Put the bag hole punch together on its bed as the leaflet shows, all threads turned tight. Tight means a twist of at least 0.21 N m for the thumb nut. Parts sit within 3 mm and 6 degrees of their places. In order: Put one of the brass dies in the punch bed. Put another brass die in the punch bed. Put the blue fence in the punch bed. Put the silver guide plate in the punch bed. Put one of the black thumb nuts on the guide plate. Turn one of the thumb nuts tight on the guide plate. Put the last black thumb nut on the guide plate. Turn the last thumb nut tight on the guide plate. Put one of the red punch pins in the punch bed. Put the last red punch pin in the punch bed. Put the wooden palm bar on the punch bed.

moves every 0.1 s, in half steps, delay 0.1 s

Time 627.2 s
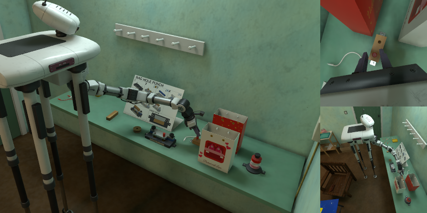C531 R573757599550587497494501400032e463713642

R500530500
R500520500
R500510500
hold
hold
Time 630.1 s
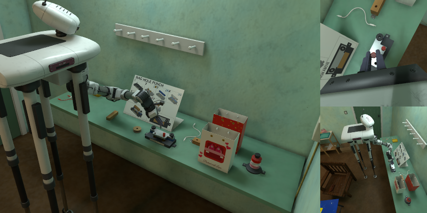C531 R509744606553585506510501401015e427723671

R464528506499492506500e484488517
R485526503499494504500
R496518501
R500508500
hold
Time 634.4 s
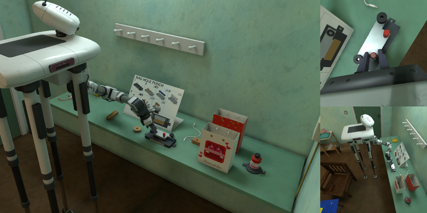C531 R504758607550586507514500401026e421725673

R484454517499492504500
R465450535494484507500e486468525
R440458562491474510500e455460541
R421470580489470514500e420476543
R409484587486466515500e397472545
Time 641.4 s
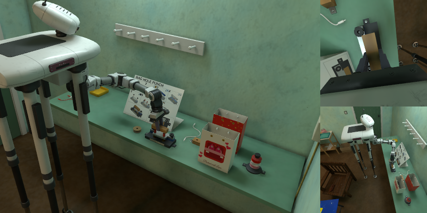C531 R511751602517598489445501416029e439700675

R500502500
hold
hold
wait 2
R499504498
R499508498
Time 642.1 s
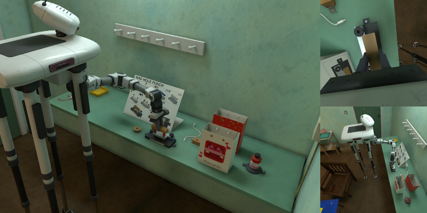C531 R511751602517598489445501416029e439700675

R499510498
R500510500
R500512500
R500512500
R500512500
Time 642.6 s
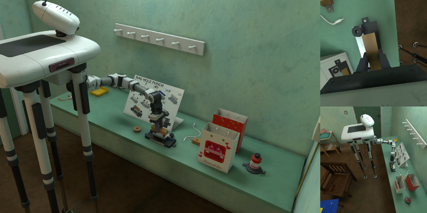C531 R511754602517598490445501416029e439701674

R500512500
R500512500498502500500
R500508500
R500504502500500500500
hold
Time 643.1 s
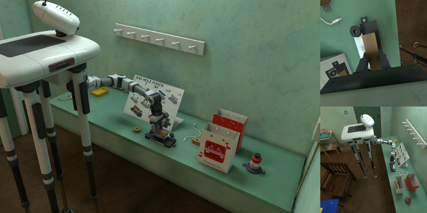C531 R511757602517598489445500417029e438703674

hold
R500500500500500500513
hold
hold
hold
hold
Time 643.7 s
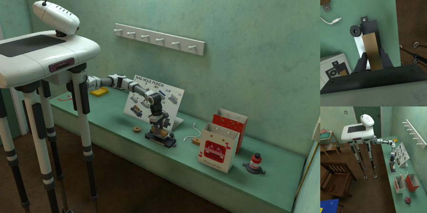C531 R511757602517598489445500416042e438703674

hold
R500484500
R498468500500500498500
R490446500504498493500e496482509
R477434501505498487518
R459430500508500483500
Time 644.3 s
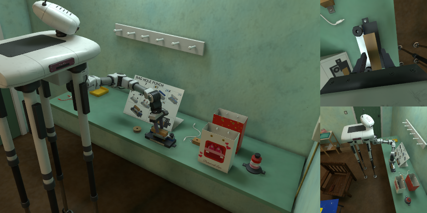C531 R509749602521597491446503416042e437699676

R446436502508500485500
R444450503505500489500
R450462503502500492500
R463474501
R476484498500498498500
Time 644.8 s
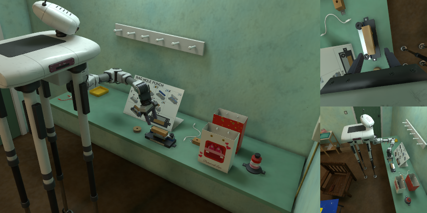C531 R497735602531595495447513416060e430693682

R488492499
hold
hold
hold
hold
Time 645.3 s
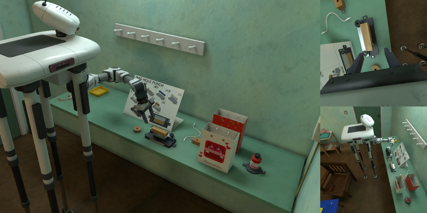C531 R494734602532595495447513416060e430693682

hold
hold
hold
hold
hold
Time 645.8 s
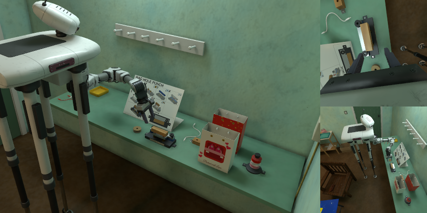C531 R494734602532595495447513416060e430693682

done
